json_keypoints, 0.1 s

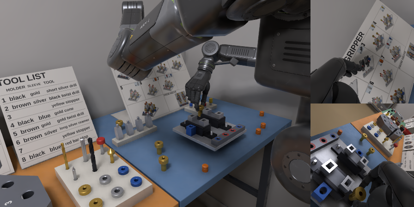R 462 -64 94, 0 1 -100, -38 93 1, 13, tips 15 27 124, 16 65 125, 6 45 70, -10 42 62, -22 40 56. L 660 83 252, 0 0 -100, -91 42 0, 96, tips 15 12 123, 21 -106 124, 4 -106 125, -13 -107 122, -28 -104 102. Base. Camera -187 456 425, 84 -42 -36, -46 -88 -4
{"right": {"points": [462.1, -65.3, 213.9, 468.2, -79.1, 93.8, 455.9, -48.9, 94.1], "thumb": [14.6, 27.4, 124.2], "index": [15.7, 65.3, 125.3], "middle": [6.4, 44.9, 69.9], "ring": [-9.9, 42.2, 61.7], "little": [-21.5, 40.4, 55.9]}, "left": {"points": [660.3, 82.9, 371.7, 607.8, 107.8, 251.8, 712.8, 58.6, 251.6], "thumb": [15.1, 12.0, 123.1], "index": [21.1, -105.7, 124.2], "middle": [4.0, -106.3, 125.3], "ring": [-12.5, -106.9, 121.6], "little": [-28.1, -104.4, 102.2]}, "base": [0.0, 0.0, 0.000]}

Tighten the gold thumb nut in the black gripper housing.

{"right": {"points": [461.0, -65.7, 214.1, 468.2, -82.8, 93.9, 453.4, -46.3, 94.3], "thumb": [15.3, 23.0, 124.2], "index": [15.1, 69.7, 125.2], "middle": [6.4, 44.8, 70.0], "ring": [-9.9, 42.1, 61.9], "little": [-21.0, 40.5, 55.5]}, "left": {"points": [659.6, 82.7, 372.0, 607.1, 107.6, 252.1, 712.1, 58.4, 252.0], "thumb": [15.0, 11.9, 123.1], "index": [21.1, -105.6, 124.2], "middle": [4.0, -106.2, 125.3], "ring": [-12.6, -106.9, 121.5]}}
